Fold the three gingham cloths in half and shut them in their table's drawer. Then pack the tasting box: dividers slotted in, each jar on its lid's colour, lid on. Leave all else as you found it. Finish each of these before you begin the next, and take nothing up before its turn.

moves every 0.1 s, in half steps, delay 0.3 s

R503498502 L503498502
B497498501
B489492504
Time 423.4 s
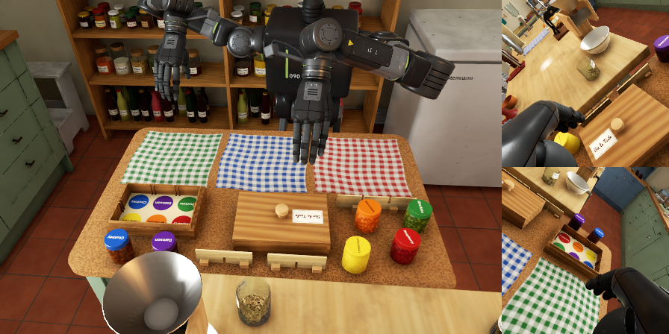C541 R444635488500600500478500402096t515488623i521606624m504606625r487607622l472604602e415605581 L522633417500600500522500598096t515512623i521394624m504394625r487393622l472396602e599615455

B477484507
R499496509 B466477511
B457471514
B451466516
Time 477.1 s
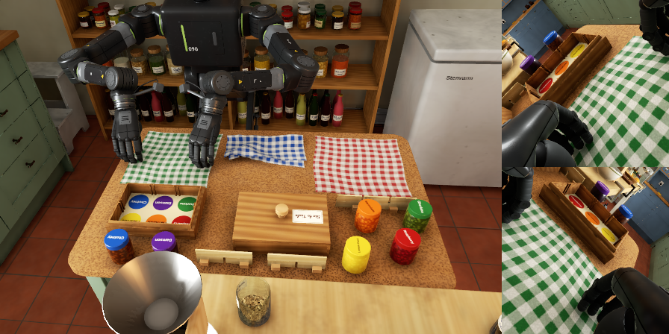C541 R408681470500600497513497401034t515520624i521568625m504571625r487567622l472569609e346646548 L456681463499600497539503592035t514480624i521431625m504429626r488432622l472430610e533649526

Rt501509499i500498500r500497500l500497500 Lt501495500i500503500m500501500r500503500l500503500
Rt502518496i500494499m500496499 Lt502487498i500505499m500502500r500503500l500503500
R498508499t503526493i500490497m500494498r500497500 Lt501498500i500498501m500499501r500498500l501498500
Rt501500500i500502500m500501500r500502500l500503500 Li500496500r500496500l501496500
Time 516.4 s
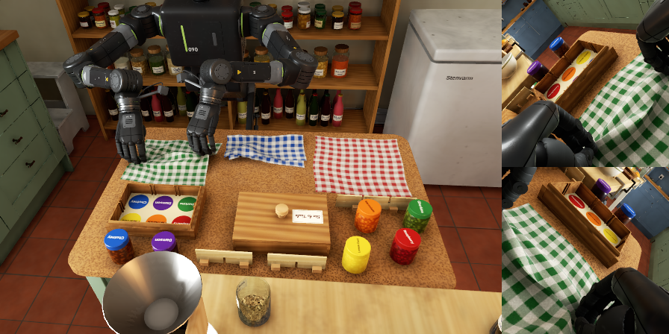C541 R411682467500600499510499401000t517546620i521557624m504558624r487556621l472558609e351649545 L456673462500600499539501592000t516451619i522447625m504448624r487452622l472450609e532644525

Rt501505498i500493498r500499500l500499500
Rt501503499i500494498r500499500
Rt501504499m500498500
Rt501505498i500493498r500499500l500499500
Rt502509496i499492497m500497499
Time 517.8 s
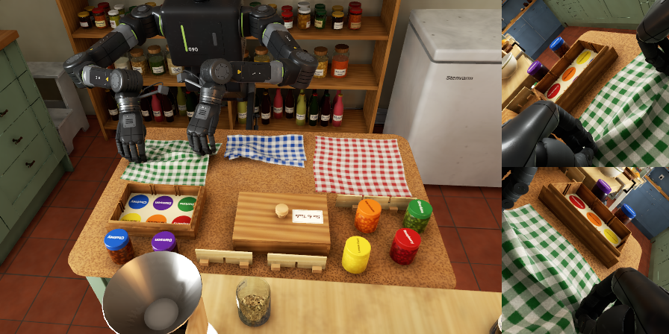C541 R411682467500600499510499401000t515550620i520556625m504556624r487553621l472555609e351649545 L457672462500600499539501592000t516451619i522447625m504448624r487452622l472450609e532644525

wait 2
R500502504
R500496504
R501486503502498501500
R501476503 L501494503
R501468503500496500500
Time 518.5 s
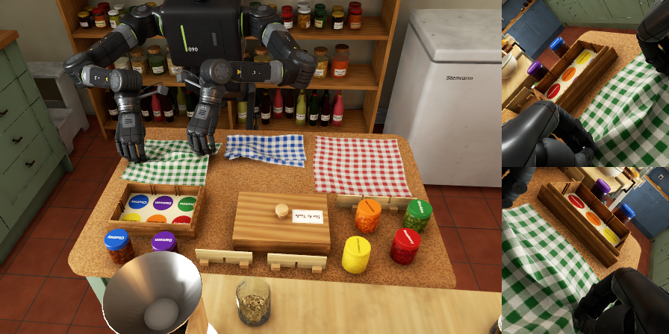C541 R411682467500600499510499401000t515551620i522556625m504555624r487552621l472554609e351649545 L456672462500600499539501592000t516451619i522447625m504448624r487452622l472450609e532644525

R501468503 L501492503
R501474503502498501500t500492505i499496500m500499502r500495500l500495500 L500494500
L500496500
Ri499495500m500498502r500498500l501497500
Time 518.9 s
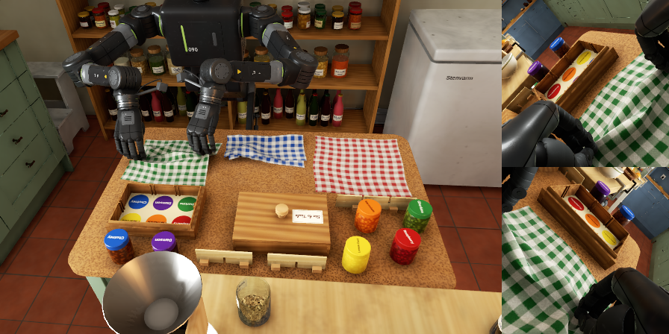C541 R411679467500600500511500401000t515552619i522556625m504553623r487552621l472554609e351647545 L456672462500600499539501592000t516451619i522447625m504448624r487452622l472450609e532644525

Rt501500500i499495499m500499500r500503500l501503500
Rt500502499 L501498503
R501498503i500496498m500499499
R500500504 L501498506
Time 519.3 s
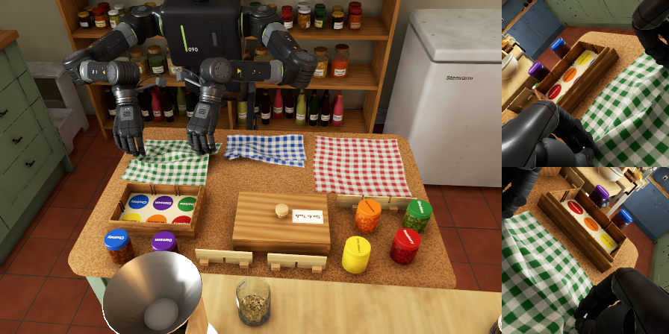C541 R411676467499600500512501401000t515545624i521555626m504552625r487547621l472549609e352645544 L456672462500600499539501592000t516451619i522447625m504448624r487452622l472450609e532644525

R500504504498502499500t501499500i500498499m500501500r500502500l500502500 L501498510
R500506504t500495501i500501500m500503500r500504500l500504500 L501500513
R500506504t500491501i500503500m500506500r500507500l500505500 L500500512
R500504504497500501500t500493501i500502500m500504500r500505500l500505500 L501500510
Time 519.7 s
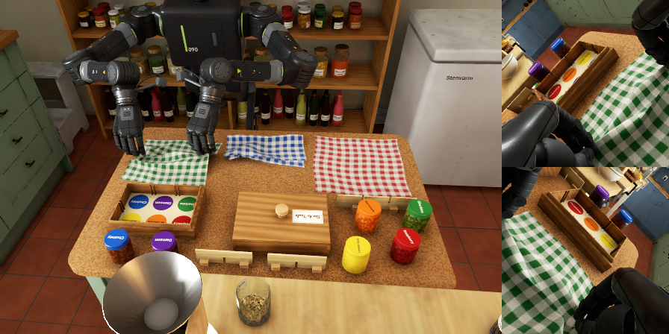C541 R411676468499600500512500401000t515545623i521554626m504552625r487551622l473553609e352645544 L456672462500600499539501592000t516451619i522447625m504448624r487452622l472450609e532644525

R500506504t500494500i500504500m500504500r500505500l500505500 L500500512
R500506504498502499500m500503500l500504500 L501500513
R497506505498502499500t500496500i500503500m500503500r500503500l500504500 L501500513
R498504503i500503500m500503500r500503500l500503500 L503500511
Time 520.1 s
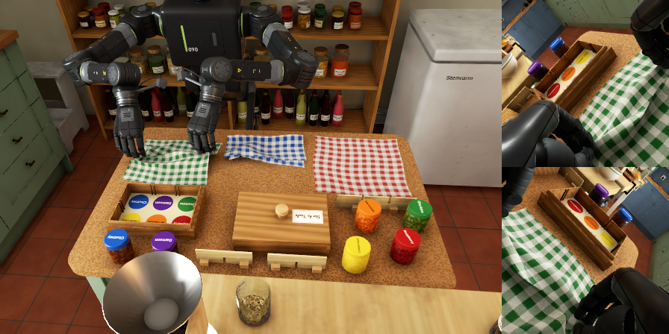C541 R411677468500600499511499401004t515538624i521557626m504557625r487557621l473558609e351647545 L457672464500600499539501592000t516451619i522447625m504448624r487452622l472450609e533644525

R500502504 L501500510
R501502503498500499500
hold
hold
